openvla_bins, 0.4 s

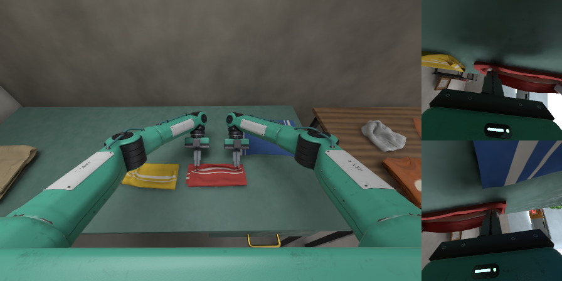R 118 113 780, 1 100 -6, 100 -1 1, 2. L -63 108 785, 0 100 -5, 100 0 0, 2. Base. Head 0 50. Camera 1505, 0 -64 -77

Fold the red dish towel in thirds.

135 121 136 129 128 128 102 121 121 136 129 129 129 101 128 128 128 128 128
